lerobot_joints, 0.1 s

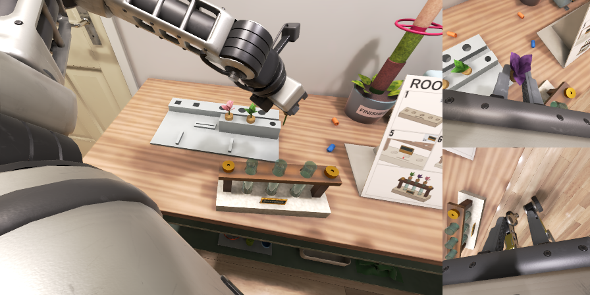R joints 117 42 -106 117 -71 83 91, 370 -140 231, 0 0 -100, -33 -94 0, 36. L joints 119 54 -124 128 -126 51 73, 477 167 205, 65 -19 -73, -29 -96 0, 20. Torso joints 410. Base. Head 40 49. Camera 100 50 480, 50 42 -75, 64 -77 0
{"right_j1.pos": 117.0, "right_j2.pos": 41.9, "right_j3.pos": -105.9, "right_j4.pos": 117.2, "right_j5.pos": -71.0, "right_j6.pos": 83.4, "right_j7.pos": 91.0, "right_grip.pos": 33, "left_j1.pos": 118.9, "left_j2.pos": 54.4, "left_j3.pos": -124.3, "left_j4.pos": 128.2, "left_j5.pos": -125.8, "left_j6.pos": 50.9, "left_j7.pos": 72.8, "left_grip.pos": 18, "t1.pos": 410.2, "forward.pos": 0.0, "left.pos": 0.0, "turn_left.pos": 0.0, "pan.pos": 39.9, "tilt.pos": 49.0}

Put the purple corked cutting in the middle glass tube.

{"right_j1.pos": 117.1, "right_j2.pos": 41.9, "right_j3.pos": -105.9, "right_j4.pos": 117.2, "right_j5.pos": -70.9, "right_j6.pos": 83.4, "right_j7.pos": 91.0, "right_grip.pos": 33, "left_j1.pos": 121.6, "left_j2.pos": 60.8, "left_j3.pos": -124.2, "left_j4.pos": 129.7, "left_j5.pos": -112.0, "left_j6.pos": 40.9, "left_j7.pos": 45.2, "left_grip.pos": 17, "t1.pos": 409.6, "forward.pos": -0.1, "left.pos": 0.0, "turn_left.pos": 0.0, "pan.pos": 39.9, "tilt.pos": 49.0}
